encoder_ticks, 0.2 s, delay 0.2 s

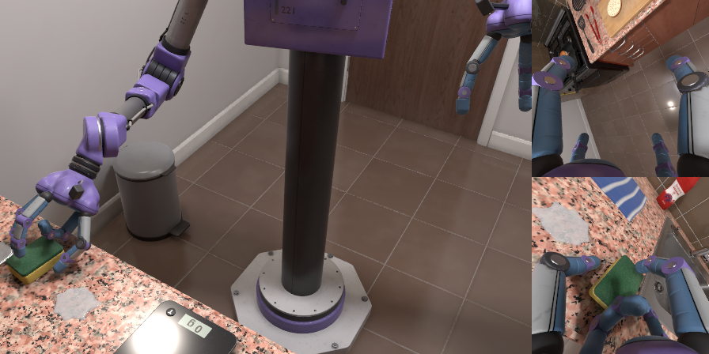R joints 2 24 104 20 -65 136, 684 -450 25, 77 -25 -59, -30 -95 0, 101, tips 0 -60 179, 48 0 179, 0 60 179, 26 0 113. L joints 29 90 137 -141 116 -89, 475 416 388, 55 20 -81, 1 -97 -24, 195, tips 0 110 179, 110 0 179, 0 -110 179, -110 0 179. Camera 1308 165 842, -75 -17 -63, -23 97 0
2075,2322,3230,2274,1304,3590,101,0,-60,179,48,0,179,0,60,179,26,0,113,2373,3072,3609,443,3371,1039,195,0,110,179,110,0,179,0,-110,179,-110,0,179

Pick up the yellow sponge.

2075,2322,3230,2274,1304,3590,72,0,-38,180,38,0,182,0,48,181,25,0,114,2373,3072,3609,443,3371,1039,195,0,110,179,110,0,179,0,-110,179,-110,0,179
